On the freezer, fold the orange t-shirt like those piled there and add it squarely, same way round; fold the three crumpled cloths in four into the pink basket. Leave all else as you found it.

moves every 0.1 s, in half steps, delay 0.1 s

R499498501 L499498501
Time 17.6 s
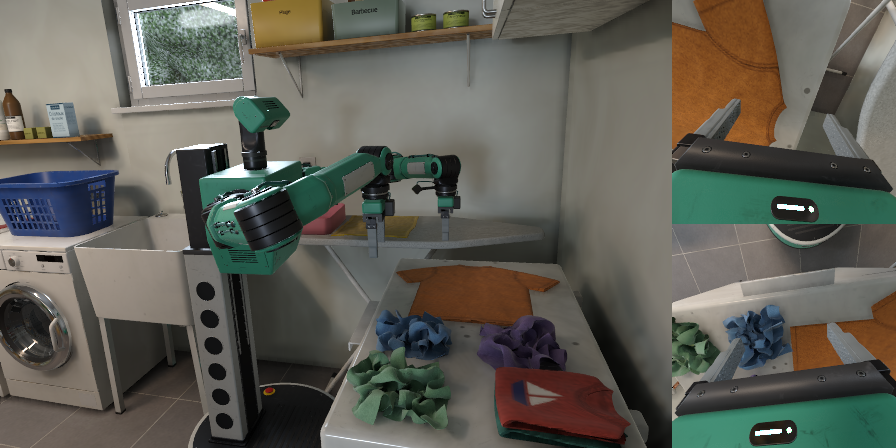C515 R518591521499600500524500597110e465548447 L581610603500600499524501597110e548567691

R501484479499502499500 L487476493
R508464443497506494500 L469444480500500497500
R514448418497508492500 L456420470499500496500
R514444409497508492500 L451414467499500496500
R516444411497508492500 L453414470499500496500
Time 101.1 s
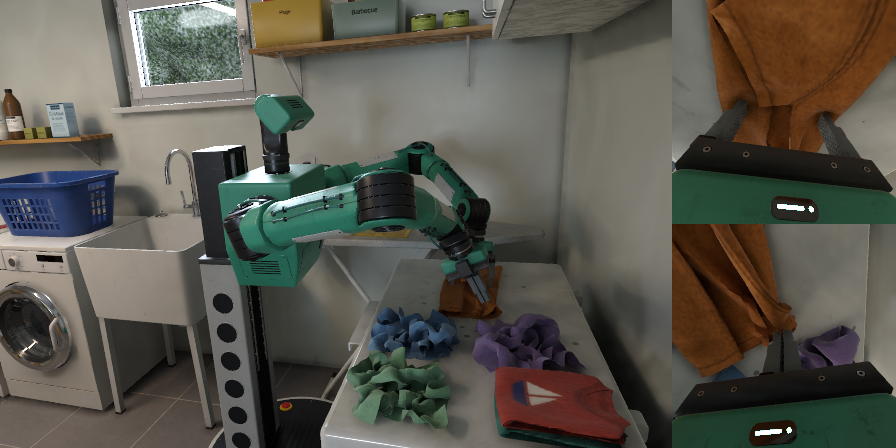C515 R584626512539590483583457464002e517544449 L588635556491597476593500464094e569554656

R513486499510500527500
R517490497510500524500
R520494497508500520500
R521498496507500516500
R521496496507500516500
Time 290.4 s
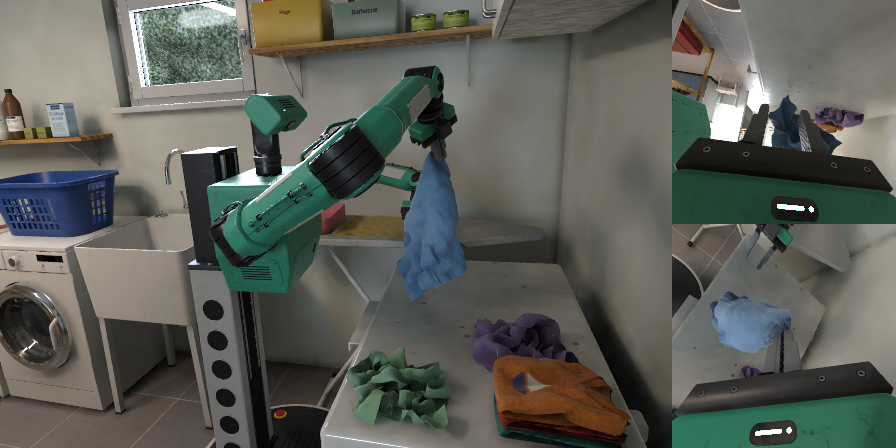C515 R562540538529582549577450538002e501524436 L554607591475564427595500468039e517569709

hold
hold
hold
hold
hold
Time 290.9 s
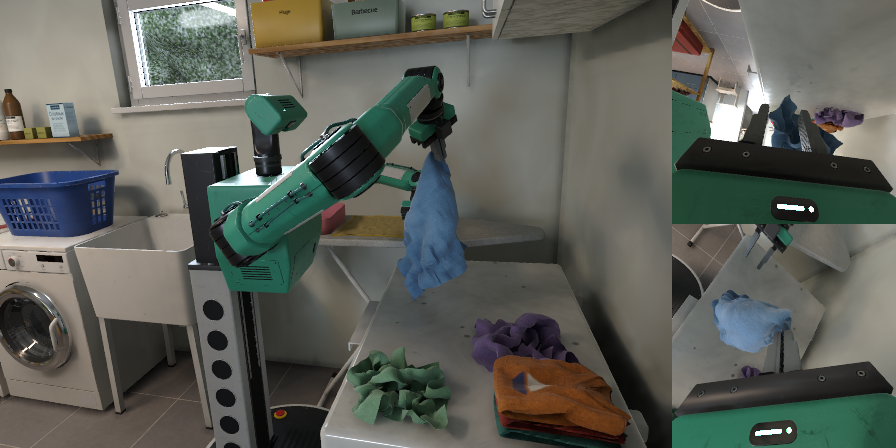C515 R562540538529582549577450538002e501524436 L554607591475564427595500468039e517569709

hold
hold
hold
hold
hold
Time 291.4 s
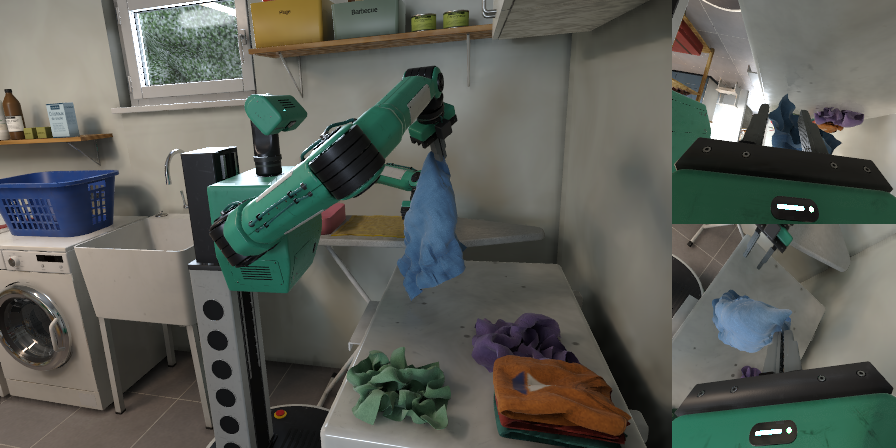C515 R562540538529582549577450538002e501524436 L554607591475564427595500468039e517569709

hold
hold
hold
hold
hold
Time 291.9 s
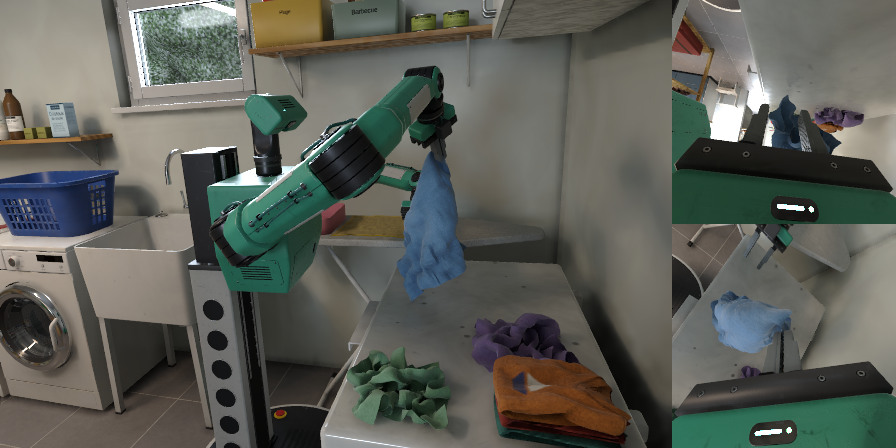C515 R562540538529582549577450538002e501524436 L554607591475564427595500468039e517569709

hold
hold
hold
L513474490500498500500
L528448480e531478480
L535434476500498500500
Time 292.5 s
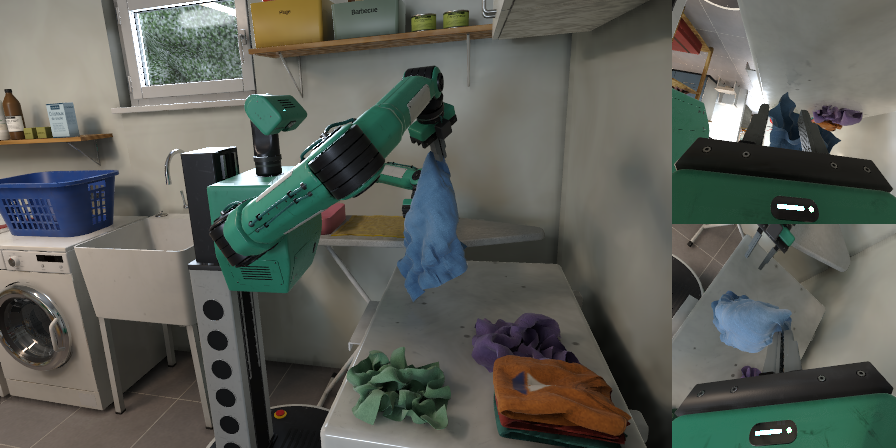C515 R562539538529582549577450538002e501524436 L556604590476564427595500469039e517568709

L535434476
L537436477500498500500
L537436477500496500500
L535436476
L533440479
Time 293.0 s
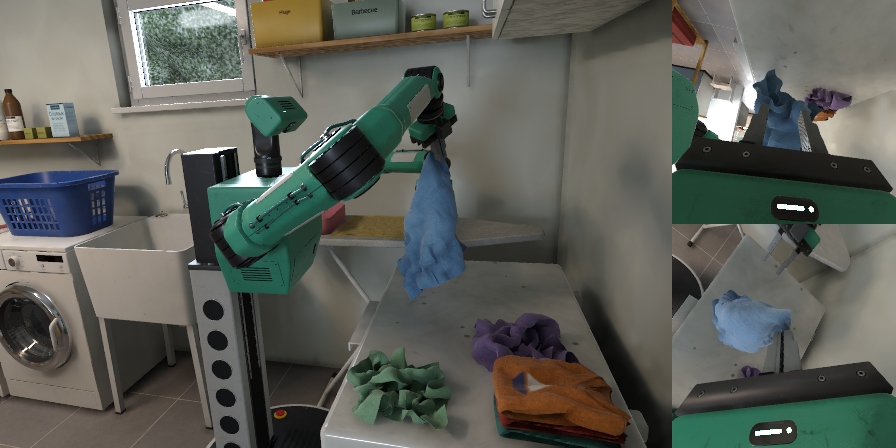C515 R562539538529582549577450538002e501525436 L566587585477564427596500471039e526562703

L520460486
hold
hold
hold
hold
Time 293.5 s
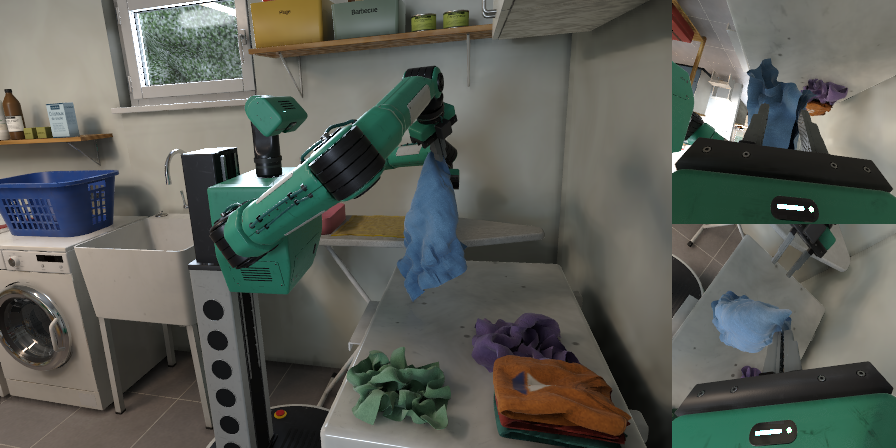C515 R562539538529582549577450538002e501525436 L570581582477564427596500471039e531559699

hold
L503504483496512493500
L508510469493526487497
L511512460492534486500e551496455
R499500496 L511512460492534486500
L511512460492534486500
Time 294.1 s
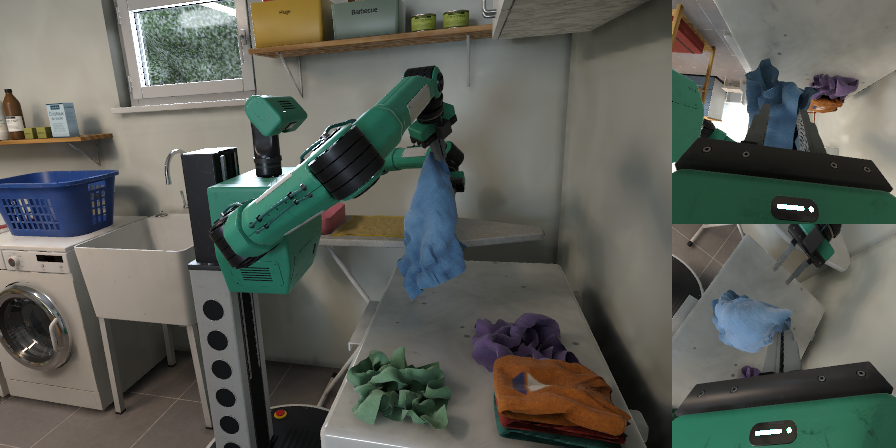C515 R562540538529582549577450538002e501524436 L572583577470563428590493457036e537559694

L511512463492532486500
L511510463492532486500
L511510466492534486500
L511512463492534486500
L511512463492534486497e542504441
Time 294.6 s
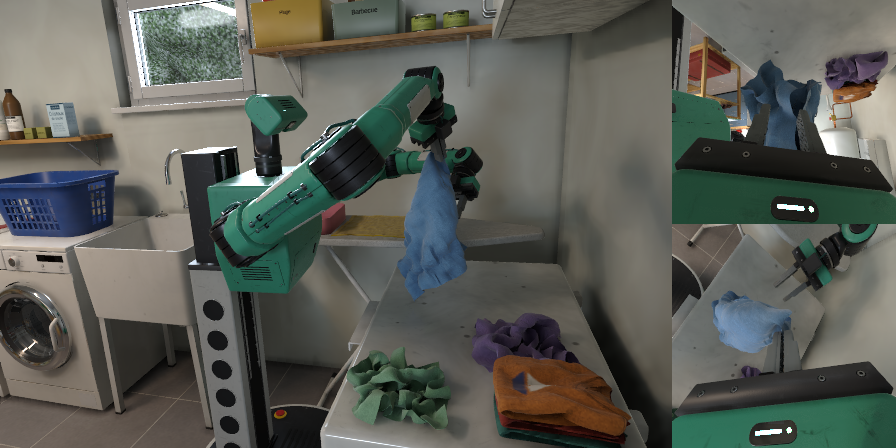C515 R562540538529582549577450538002e500524436 L576586568457562434571478433036e548561682

L513512465492532486497
L513512465492532486500
L513514465492534486500
R497498500 L513512465492534486500
L513512465492534486500
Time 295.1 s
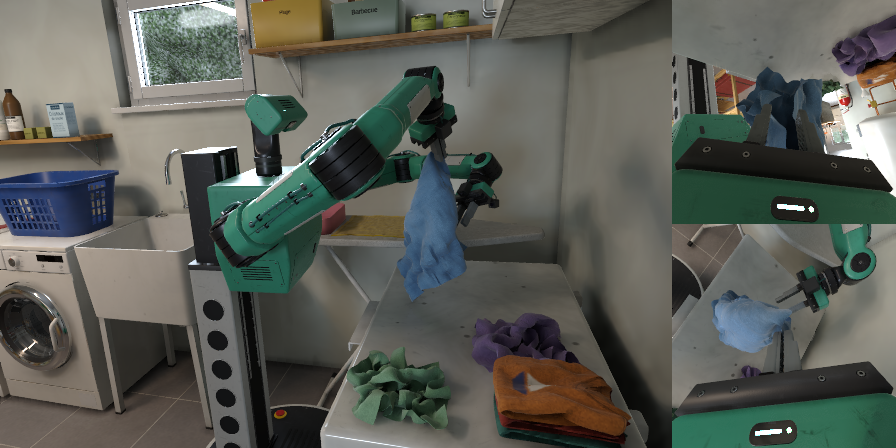C515 R562540538529582549577450538002e500524436 L580590559446563445544465417033e558564667

L511512466492532486500e528504435
L513514467492532486500e525502435
L513512470493530487500e524506434
L507508479496520493500e514504455
L501502490497508497500
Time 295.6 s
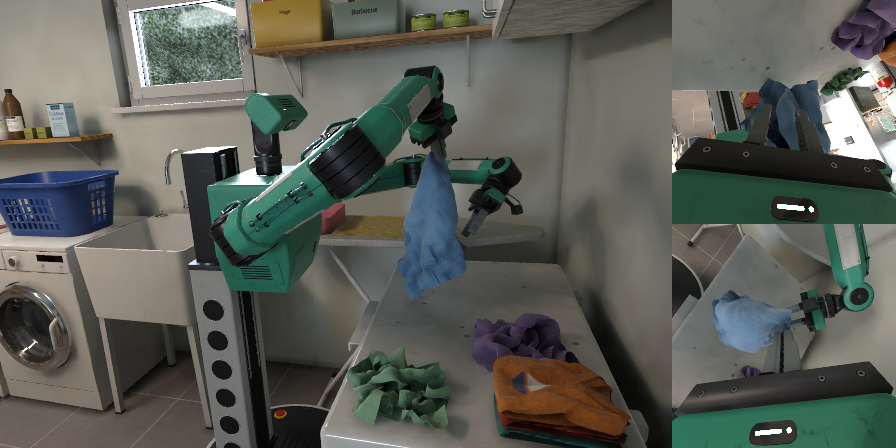C515 R562540538529582549577449538002e500524436 L584594550439567457513455412033e565565651

hold
hold
L497498503
hold
hold
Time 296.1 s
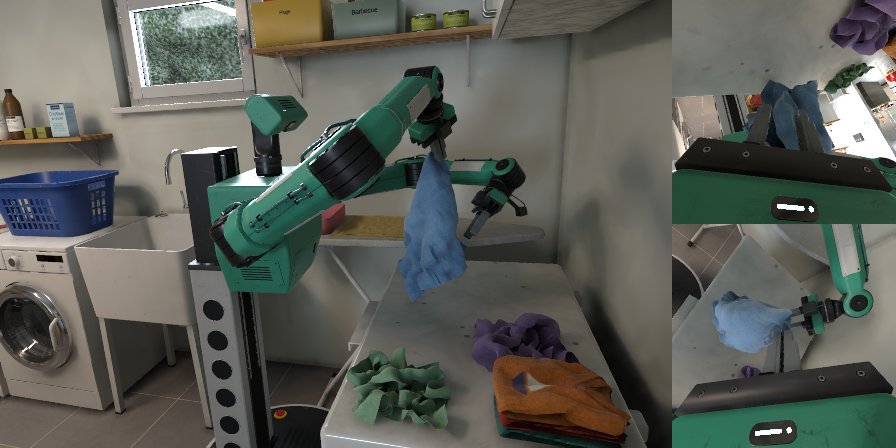C515 R562540538529582550577449538002e500524436 L584594549438567458509454412033e565565649

L499498501
hold
hold
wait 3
L489510494
L482520490
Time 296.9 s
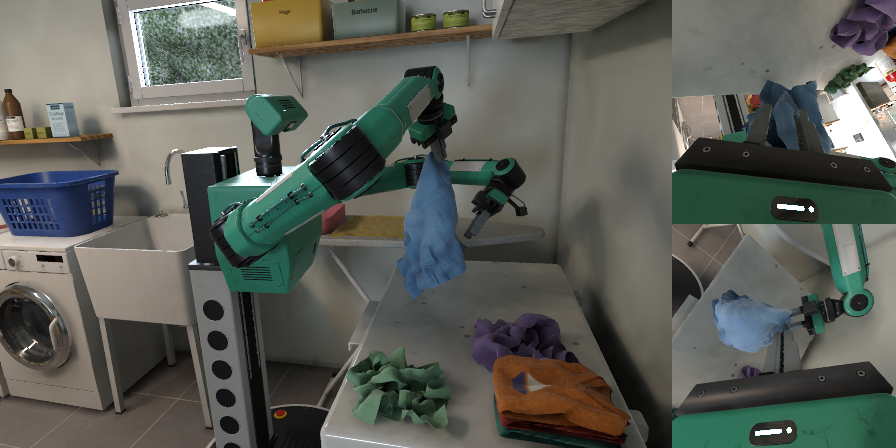C515 R562540538529582550577450538002e500524436 L584594549438567458509454412033e565565649

L477526489
L479524487
L479524487
L480522489
L486514494
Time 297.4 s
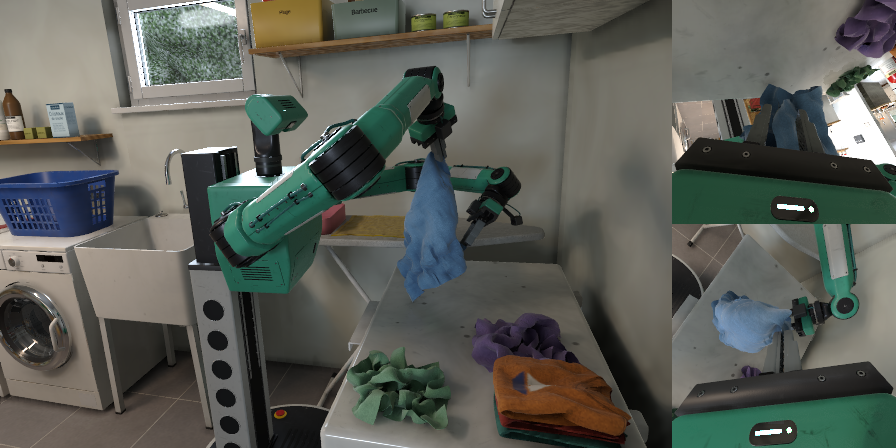C515 R562540538529582550577450538002e500524436 L580601546438567458510454412033e565569649

L494504497
hold
L497498500500500500488
hold
hold
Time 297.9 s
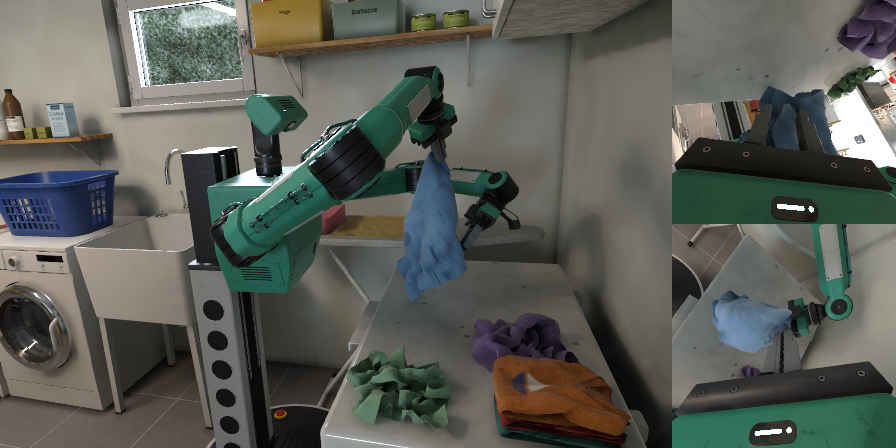C515 R562540538529582550577450538002e500524436 L578603545438567458509454412027e565570650

hold
L499498501501500499490
hold
L497498500
L497498500500500500494
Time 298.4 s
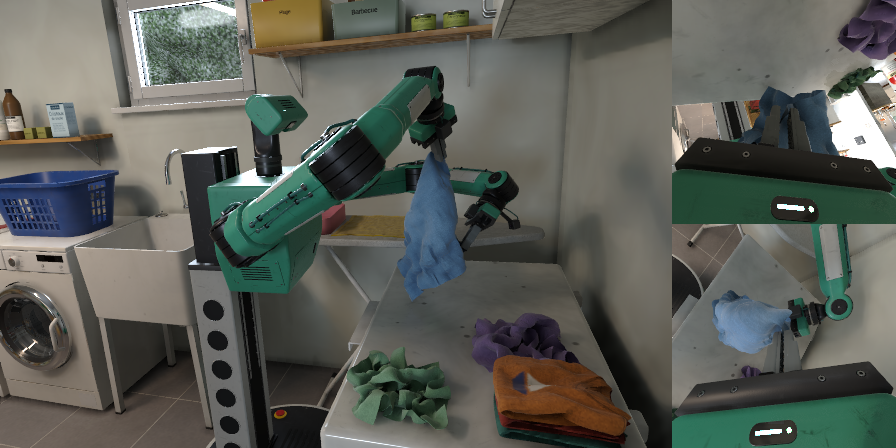C515 R562540538529582550577450538002e500524436 L578603545439567459509454412011e565570650

L497498500500500500494
hold
hold
hold
hold
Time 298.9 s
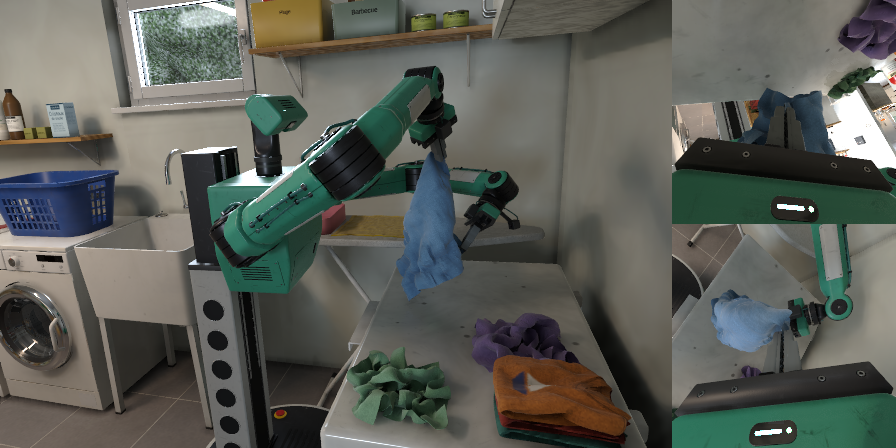C515 R562540538529582550577450538002e500524436 L578603545438567459509454412002e565570650

hold
hold
hold
hold
hold
hold
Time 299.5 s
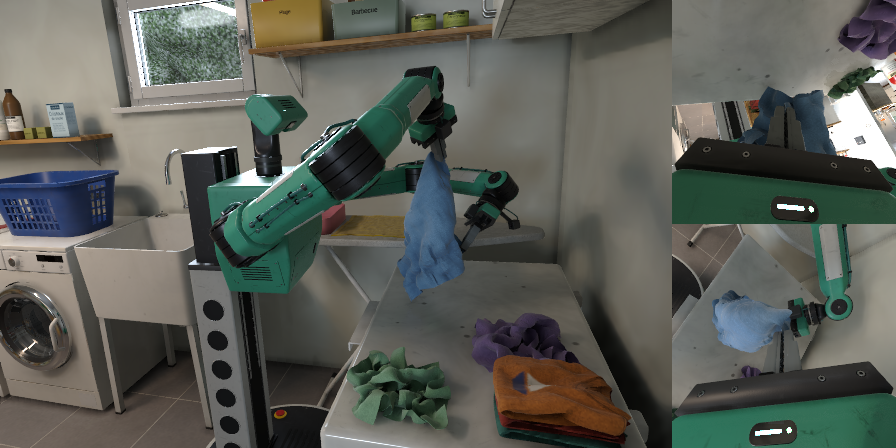C515 R562540538529582550577450538002e500524436 L578603545438567459509454412002e565570650

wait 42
R490498504496486496500 L511482497501500496500e504482484
R484496510489472492500 L525468494503502489500
R482496510487466490500 L531462492504502487500
R482498510487466490500 L530466493504502487500
R483498511489466489500e514500511 L531468494506502486500
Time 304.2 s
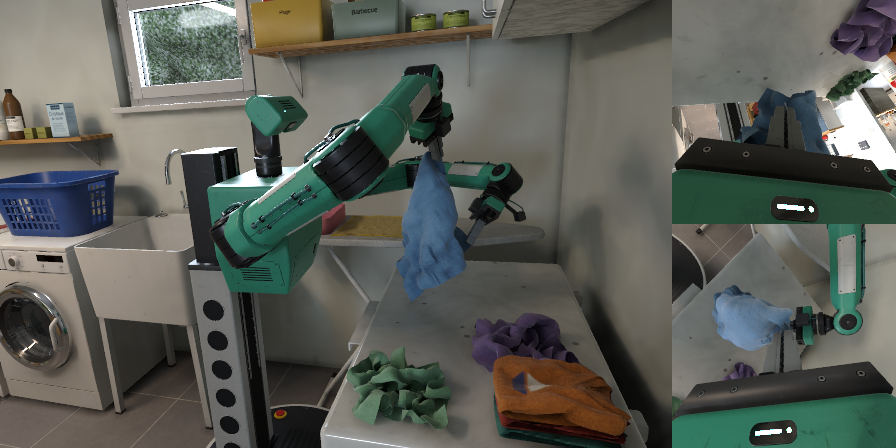C515 R560539539525584549568449553002e502525437 L582598544442571461506455411002e566565646

R482498513487466490500 L528468494506502486500
R480498511487466490500 L525468494506502486500
R480502511487468490500 L524466496504502487500
R483502511487468490500 L524464493504502487500
R483502511487466490500 L523466494506502486500
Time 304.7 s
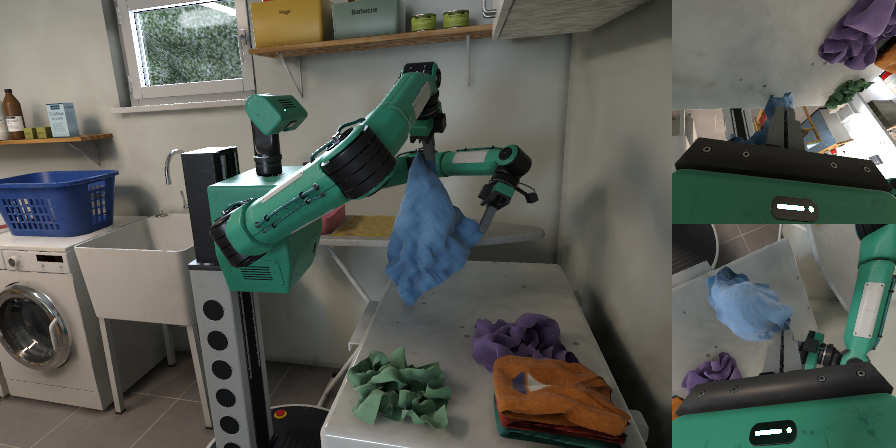C515 R556539542518587546543451576002e506525440 L590590543450579465499459409002e567558640

R482502510487466490500 L520466494506504486500e499466470
R482504510489466489500 L518466496506502489500
R480508511487466490500 L516466496506502489500
R480508511487466490500 L516466496506502486500
R482508513487466490500 L516468496506502486500
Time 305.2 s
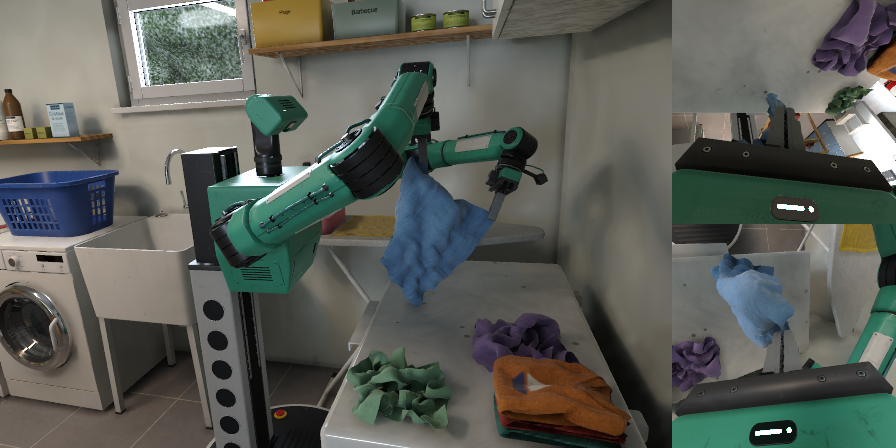C515 R552541545513590541513458590002e509526444 L596581541459586470493464407002e566550634

R483510511487468490500e511498514 L513466496506502486500
R482514510487468490500 L510468496504502487500
R480514511487466490500 L510468496504502487500
R480516511487466490500 L510468496504502487500
R483516511489466489500 L508468497506502486500
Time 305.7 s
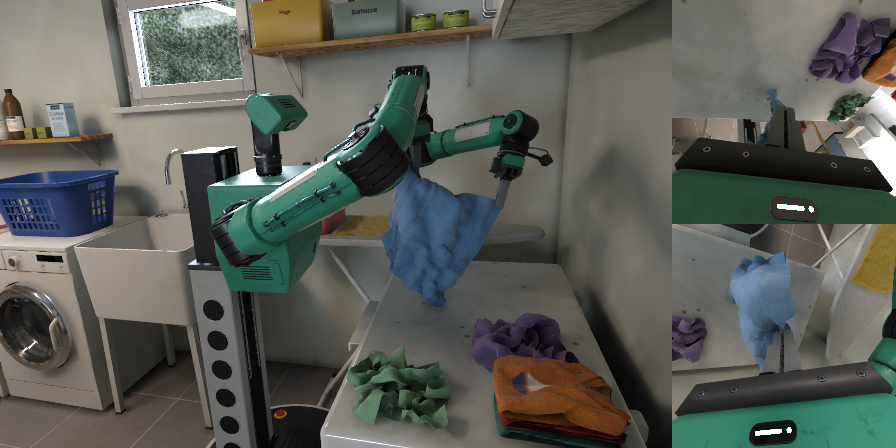C515 R547544547510594533482469593002e512526448 L600573540469592475487469406002e565543630

R482518510489466489500 L506468497506502486500e492472480
R480518511487466490500 L501468496507504487500e490472479
R480518511486466489500 L500466497504504487500e493474482
R483520511486466489500 L500468497504502487500
R483522511487468490500 L499468499504502487500
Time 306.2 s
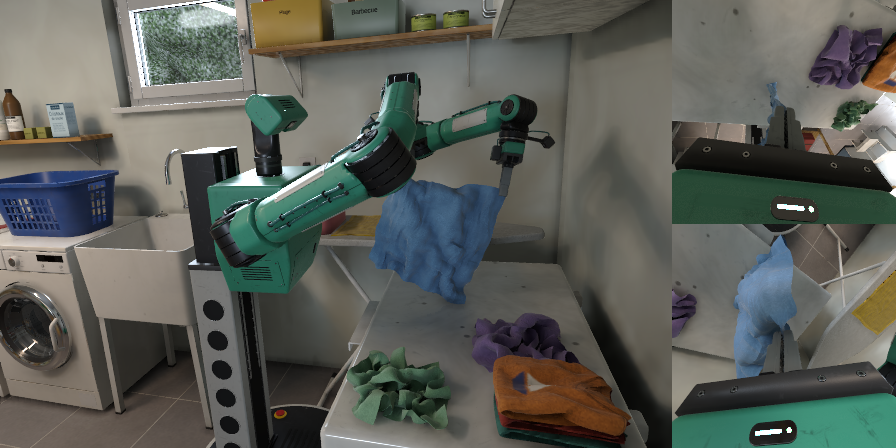C515 R543549550509596526451482586002e516527452 L602565539479596480481476405002e563536626

R482522513487468490500 L496468499506502486500
R482522510487466490500 L493466499506502486500
R482520510489468492500e508504511 L490468499506502489500
R487514507493480493500 L493478499
hold
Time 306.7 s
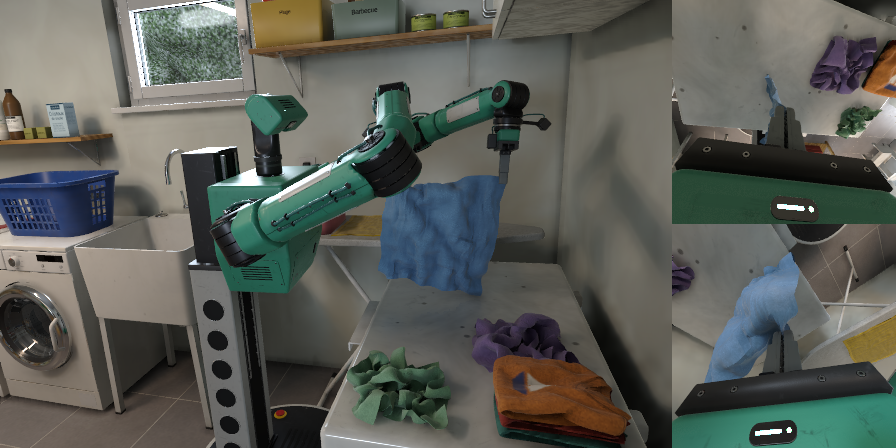C515 R539555553511598518427496568002e519528456 L601557539490598485477483404002e561530624

hold
hold
L497498500
hold
L494496500
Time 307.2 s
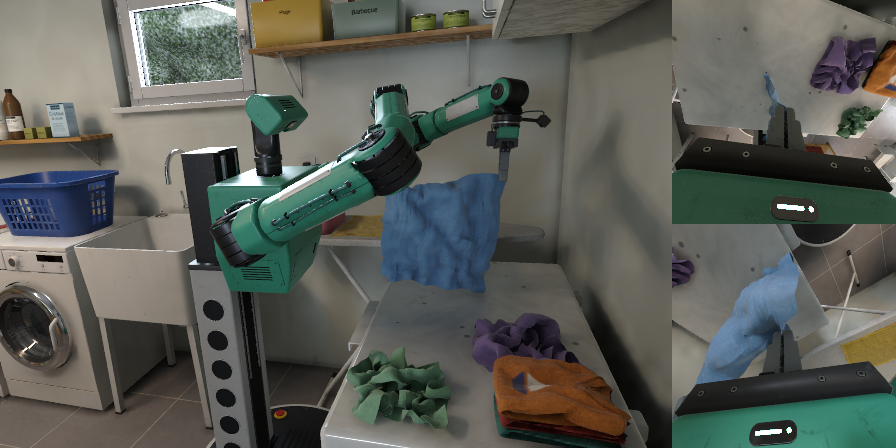C515 R539556553512598517425498566002e519528457 L601556539491598485477483404002e560529624

hold
hold
hold
hold
hold
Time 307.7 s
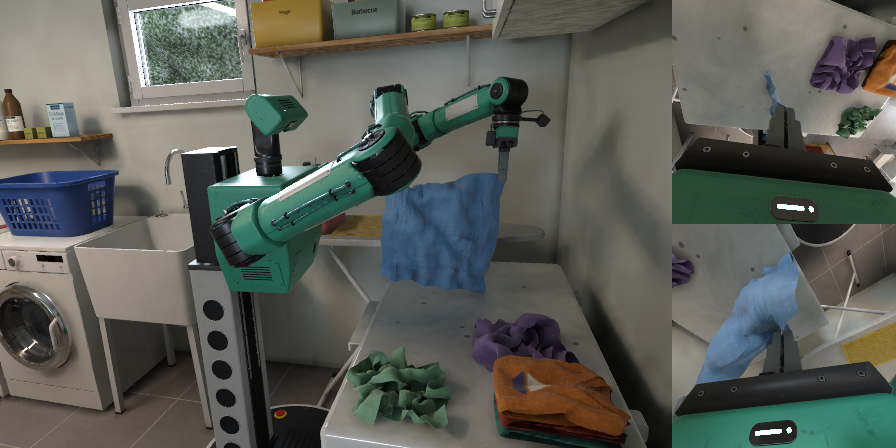C515 R539556553512598517425498566002e519528457 L601556539491598485477483404002e560529624

hold
hold
hold
hold
hold
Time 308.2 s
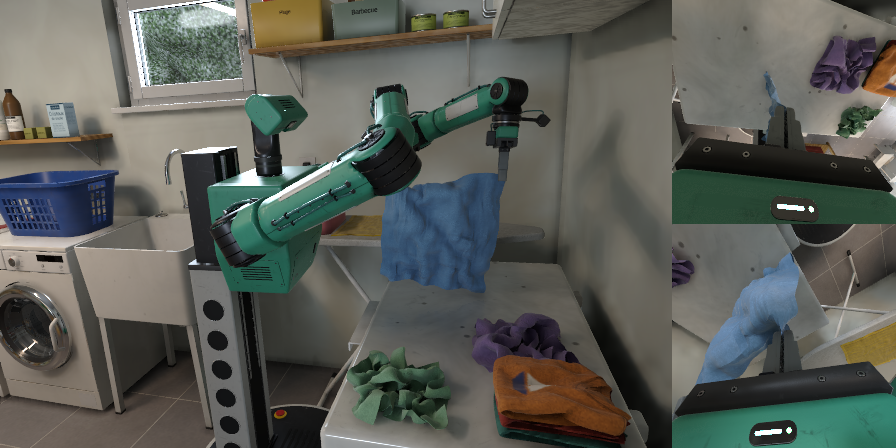C515 R539556553512598517425498566002e519528457 L601556539491598485477483404002e560529624

hold
hold
R500494480 L503498480
R504492462 L508496460
R507492451 L513496448e496496434
R507492451 L513496448
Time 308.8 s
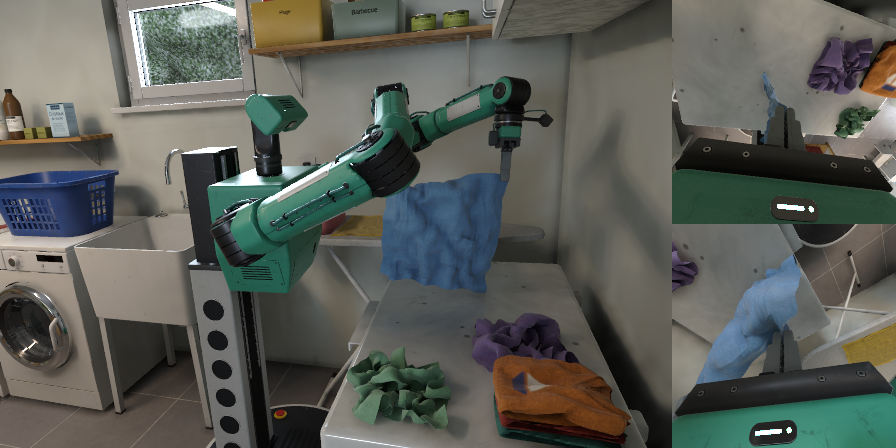C515 R540555550512598517425498566002e517528454 L602556535491598485477483404002e560529619

R506490452 L513494451500500497500
R504492459 L511496458
R504502479 L507506479499500499500
R503514500497498500500 L503518500497500500500
R501522516 L503522517
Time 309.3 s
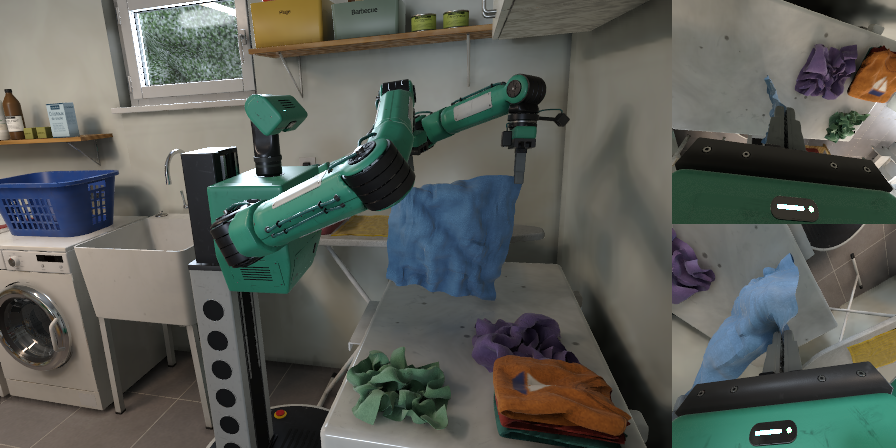C515 R541554539512598517425498566002e514532446 L606556523491598485477483404002e559529605

R501524518499498501500 L501522518497500500500
R503526520499496501500e513510510 L503524520494500500500
R503528523e516508516 L503528523
R503528528e517508520 L503528528496500501500
R504528530499498501500 L504528530496500501500
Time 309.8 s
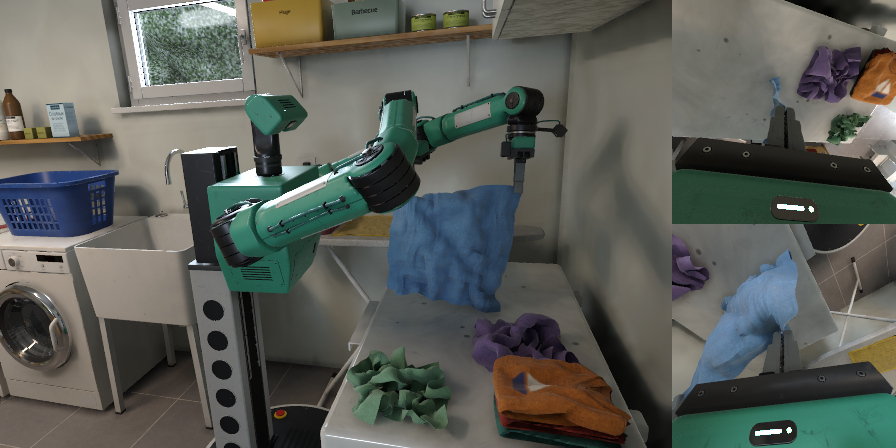C515 R543561543511598516424498564002e517533448 L607563528491598482477480405002e562533613

R504530530499496501500 L504528530
R504532530497496500500 L504530530497500500500e506516534
R506536534497496500500 L504536535494500500500
R507542541497494500500 L507542544492500500500
R510548547499494501500 L508546548490500501500
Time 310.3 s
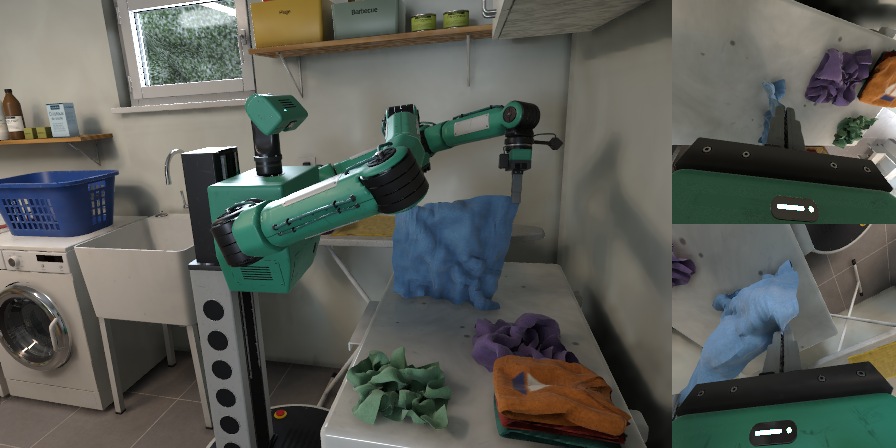C515 R545570551510599514422499562002e522536455 L609571535490597478477477405002e564538624

R508548548499494501500 L510546547492500503500
R507546547496494501500 L508546545493500501500e501532549
R507546544496494501500 L508546545493498501500e500530548
R507546544497494500500 L507546547493498501500e499534549
R507546544497494500500 L507546547492500500500e499534547
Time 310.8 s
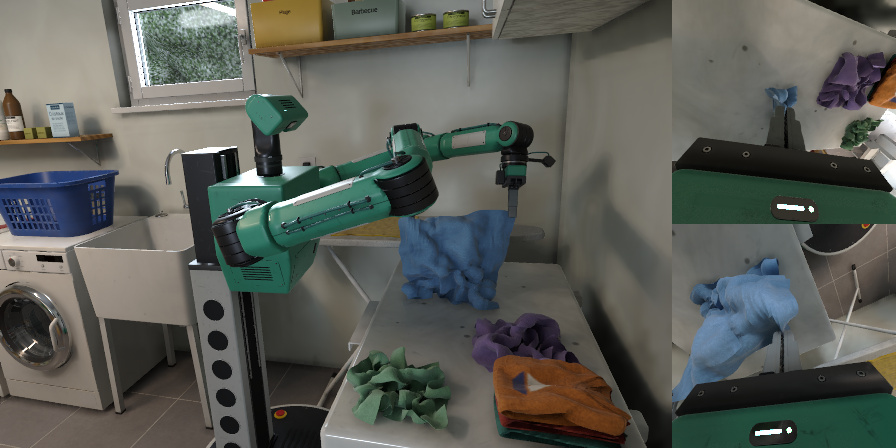C515 R548583563507599511419499558002e529541467 L612584548489595471478469407002e565546640

R508546545497494500500 L508544545492500500500
R508548545497494503500 L508544545493500501500
R508546545497494503500 L508544545493500501500
R507548544497494500500e516520547 L508546545492500500500
R508548545497494500500e514520551 L507548547490500501500
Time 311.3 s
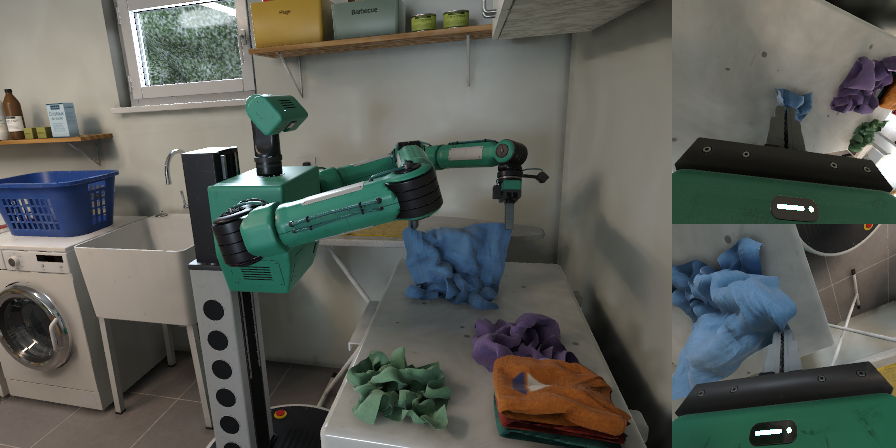C515 R550595575505600509416499554002e534547479 L615596560489593464479462410002e563555653

R507550547497494500500 L507548549490500501500
R508550548496494501500 L510550549490500501500
R510550547496492501500 L510550549492500500500
R508550548497492503500 L508548548492500500500e484532535
R508550548499494501500 L508548548490500501500e484530533
